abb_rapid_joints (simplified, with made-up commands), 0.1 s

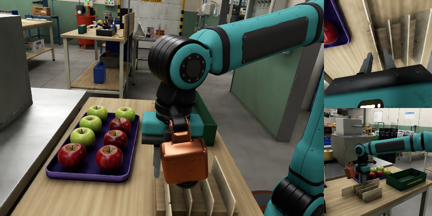R joints -28 -2 105 0 77 -65, 560 270 931, 0 0 -100, -100 -6 0, 32. Camera 591 675 1238, -2 -92 -39, -100 -1 8
MoveAbsJ [-28.4,-2.4,105.3,0.1,76.9,-64.8], v10, fine, tool0;
g_MoveTo 31.6;

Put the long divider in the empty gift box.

MoveAbsJ [-28.3,-2.2,106.7,0.1,75.3,-64.9], v100, fine, tool0;
